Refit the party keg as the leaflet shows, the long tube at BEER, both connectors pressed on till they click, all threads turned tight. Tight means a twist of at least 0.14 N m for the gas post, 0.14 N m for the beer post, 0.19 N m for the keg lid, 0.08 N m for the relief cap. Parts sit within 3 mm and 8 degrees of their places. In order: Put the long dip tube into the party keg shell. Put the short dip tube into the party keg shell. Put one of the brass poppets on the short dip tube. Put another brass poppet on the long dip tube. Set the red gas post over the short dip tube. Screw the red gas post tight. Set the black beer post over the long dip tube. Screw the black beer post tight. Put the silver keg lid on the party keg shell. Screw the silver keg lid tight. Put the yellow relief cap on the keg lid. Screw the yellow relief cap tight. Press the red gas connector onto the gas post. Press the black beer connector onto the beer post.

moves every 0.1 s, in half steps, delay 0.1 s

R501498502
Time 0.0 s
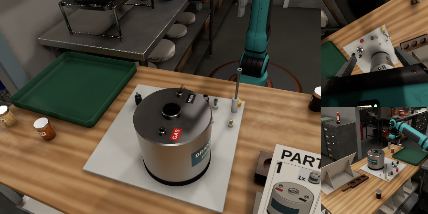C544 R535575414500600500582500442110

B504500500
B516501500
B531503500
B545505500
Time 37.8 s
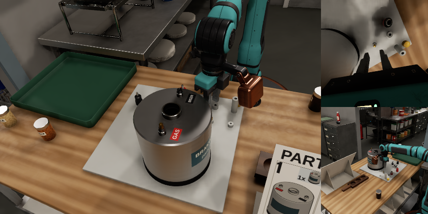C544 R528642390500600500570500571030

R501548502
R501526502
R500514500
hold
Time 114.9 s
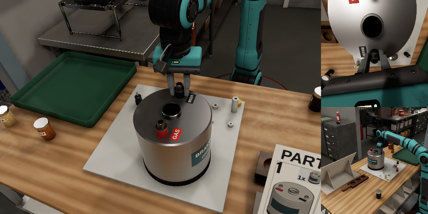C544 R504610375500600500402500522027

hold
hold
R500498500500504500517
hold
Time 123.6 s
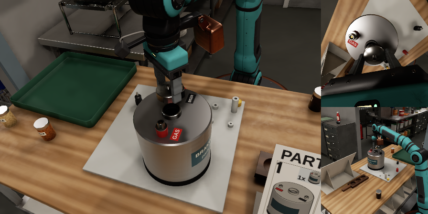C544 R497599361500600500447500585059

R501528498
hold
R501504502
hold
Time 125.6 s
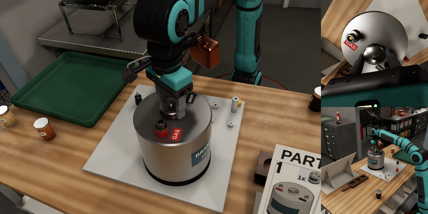C544 R498609359500600500441500581059

R499498502500598500500
R499498502500620500500
R499500502500634500500
R499500502500638500500
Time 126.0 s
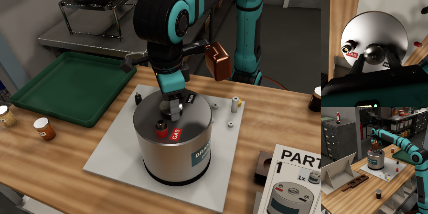C544 R498609359500600500488500599059

R499500502500640500500
R499500502500640500500
R499500502500640500500
R499500502500642500500
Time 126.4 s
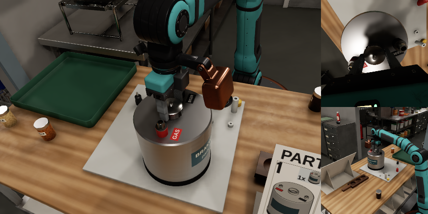C544 R498609359500600500570500572059

R499500502500642500500
R499500502500642500500
R499500504500640500500
R499500504500640500500
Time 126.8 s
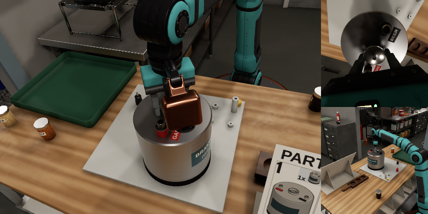C544 R497609359500600500600500499059

R499500504500638500500
R499500504500638500500
R501500504500640500500
R501500504500640500500
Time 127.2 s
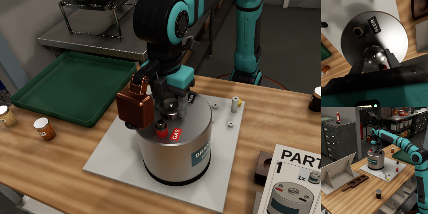C544 R497609359500600500569500428059

R501500504500640500500
R501500504500640500500
R501500504500640500500
R501500504500640500500
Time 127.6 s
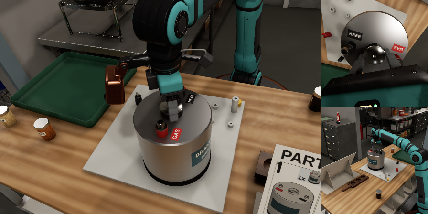C544 R497609359500600500496500400059

R501500502500638500500
R501500502500638500500
R501500502500638500500
R501500502500640500500
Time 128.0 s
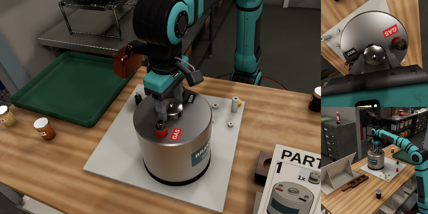C544 R497609359500600500433500426059

R501500502500640500500
R501500502500636500500
R501500502500612500500
R501500502500582500511
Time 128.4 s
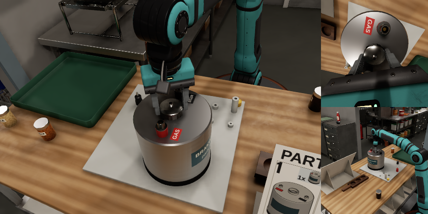C544 R497610359500600500400500495059

R501500502500546500500
hold
hold
R502496501500496500500
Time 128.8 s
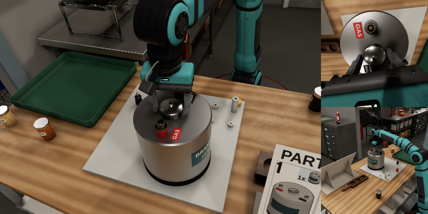C544 R497610359500600500403500523070

R500496500500470500500
R500498500500440500500
R500498500499404502500
R501498502499380502500
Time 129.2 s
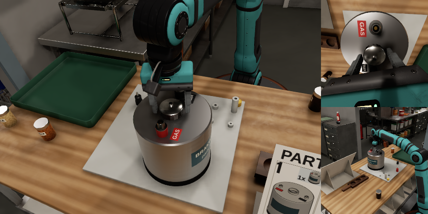C544 R497610359500600500400500496070

R501496502500366500500
R501496502500362500500
R501498502500360500500
R501498502500360500500
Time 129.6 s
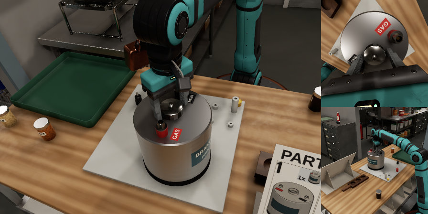C544 R497610359500600500424500435070

R501498502500360500500
R502498501500360500500
R502498501498360499500
R501498502498360499500
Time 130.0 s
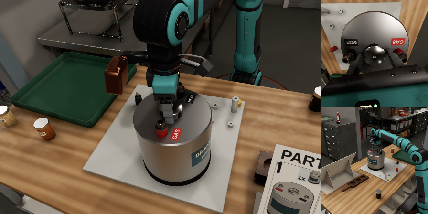C544 R498610359500600501505501400070

R501496502498360501500
R499496502498360501500
R501498502499360502500
R501498502500360500500
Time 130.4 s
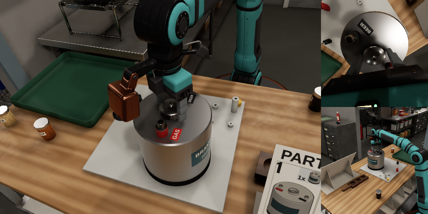C544 R497610359500600500575500434070

R501498502500360500500
R501496502500360500500
R499496502500360500500
R501498502500364500500
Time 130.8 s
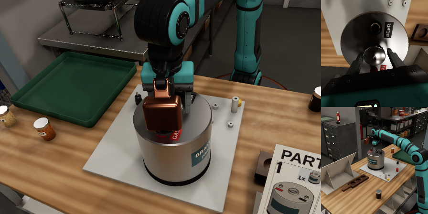C544 R498610359499600500600501508070

R499498502500388500500
R501498502500418500500
R501496502500454500500
R501498502501478498500
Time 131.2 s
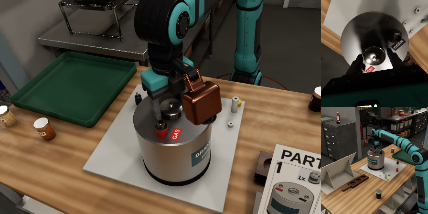C544 R497610359499600500583501556070

hold
R499498502500498500460
R500498500500500500460
R501496502500500500460
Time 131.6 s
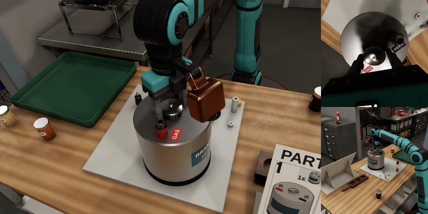C544 R497610359500600500579500561059

R502496501500502500490
R501496502500502500490
R501496502500500500490
R501496502500500500500
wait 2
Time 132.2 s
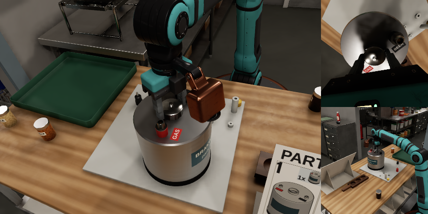C544 R497610359500600500579500561059

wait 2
R502496501500530500500
R502496501500562500500
R502496501500598500500
R502498501500620500500
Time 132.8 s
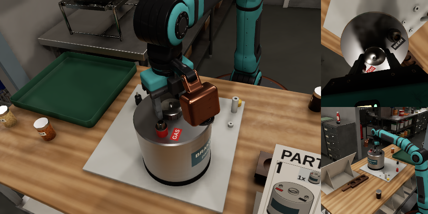C544 R497610359500600500593500537059

R501498502500632500500
R501498502500638500500
R501498502500640500500
R499498502500640500500
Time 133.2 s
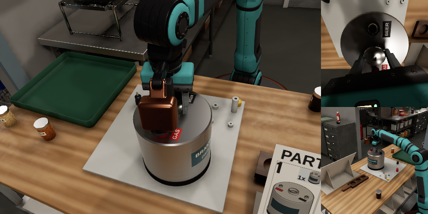C544 R498610359500600500596500472059

R499498502500640500500
R499498502500640500500
R499498502500640500500
R499498502500640500500
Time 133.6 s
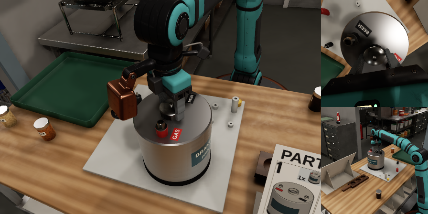C544 R498610359500600500537500407059

R499498502500640500500
R499498502500640500500
R499498502500642500500
R499498502500642500500
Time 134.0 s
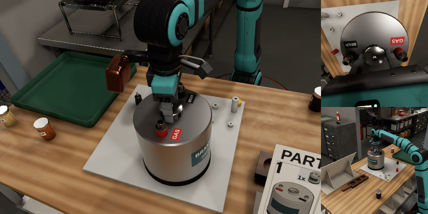C544 R498610359500600500468500405059

R499498502500640500500
R499498504500640500500
R499498504500640500500
R501498504500636500500
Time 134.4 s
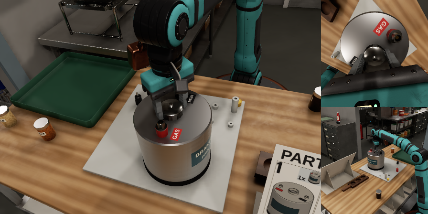C544 R498610359500600500410500457059

R501498504500612500500
R501498504500582500511
R501496504500546500500
R501496502500522500500
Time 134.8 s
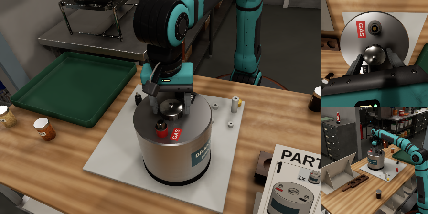C544 R497610359500600500402500518070

hold
R500498500500496500500
R501498502500470500500
R501498502500440500500
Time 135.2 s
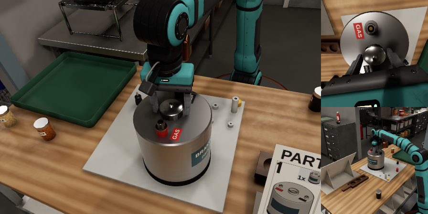C544 R497610359500600500402500522070

R501498502500404500500
R501498502499380502500
R499498502499366502500
R501498502499362502500
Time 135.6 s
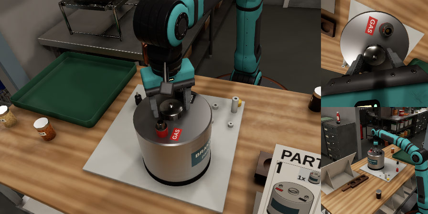C544 R497610359500600500405500469070

R501498502500360500500
R501498502500360500500
R501496502500360500500
R501496502499360502500
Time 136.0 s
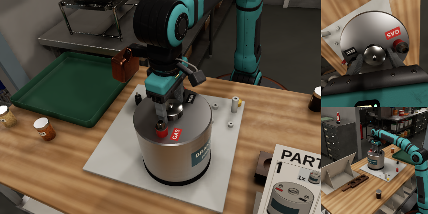C544 R497611359500600500456500410070

R502496501499360502500
R502498501499360502500
R499498502500360500500
R499498502500360500500
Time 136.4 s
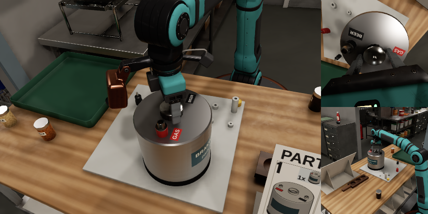C544 R498610359499600500534500406070

R499498502500360500500
R501498502498360499500
R501498502500360500500
R501496502500360500500
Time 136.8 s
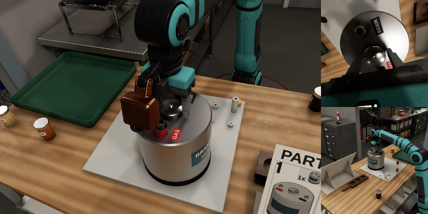C544 R497610359499600500595500469070

R501496502500360500500
R501498502501364498500
R501498502501388498500
R499498502500418500500
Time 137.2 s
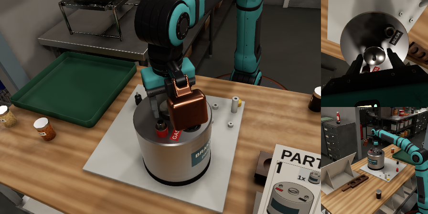C544 R498610359500600500593500536070

R499498502500454500500
R501496502500478500500
hold
R502498501500498500485
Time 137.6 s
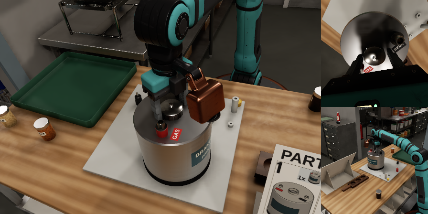C544 R497610359500600500579500561070

hold
R501498502
hold
R501498502500506500495
R501498502500530500500
R501498502500560500500
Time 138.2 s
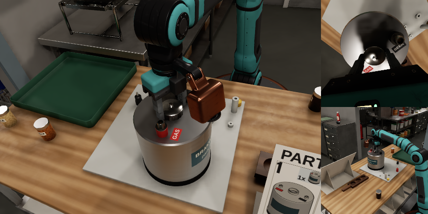C544 R497610359500600500579500561059

R501498502500596500500
R501498502500620500500
R501498502498634499500
R501498502498638499500
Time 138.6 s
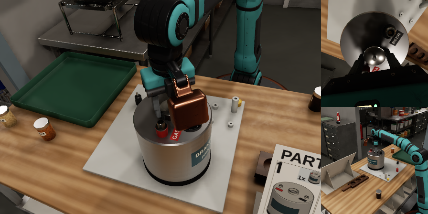C544 R497610359500600500599500511059

R501498502498640499500
R501498502500640500500
R501498502500640500500
R501498502500640500500
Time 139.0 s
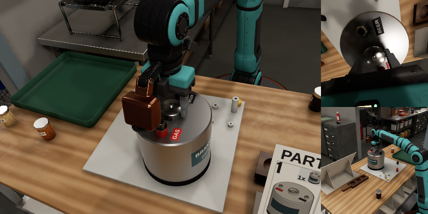C544 R498610359500600500583500444059

R499498502500640500500
R499498502500640500500
R499498502500640500500
R499498502500640500500
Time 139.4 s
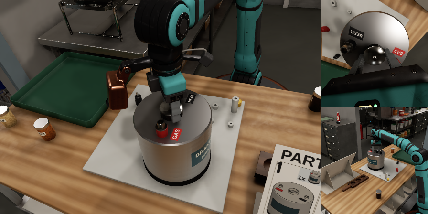C544 R498611359500600500508500400059

R501498502500640500500
R501498502500640500500
R501498502500640500500
R501498502500642500500
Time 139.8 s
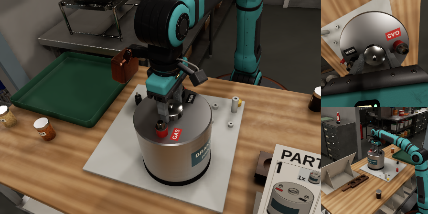C544 R498611359500600500442500419059

R501498502500642500500
R501496502500638500500
R501498504500616500500
R501498502501586498500
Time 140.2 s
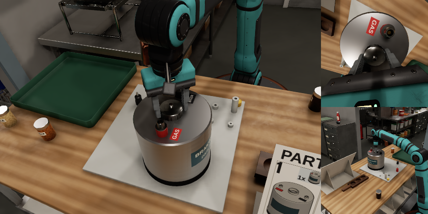C544 R497611359499600500401499484059

R501498502501550498494
hold
hold
hold
